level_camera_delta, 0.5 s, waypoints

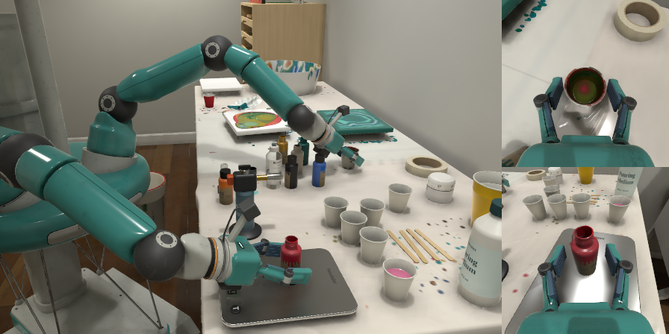R 69 421 541, 87 34 37, 39 0 -92, 64. L 290 439 1057, 70 62 37, 47 0 -88, 71. Camera 473, 0 41 91, 100 1 0

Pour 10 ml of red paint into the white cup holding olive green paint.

R495495498500500500500 L496495498
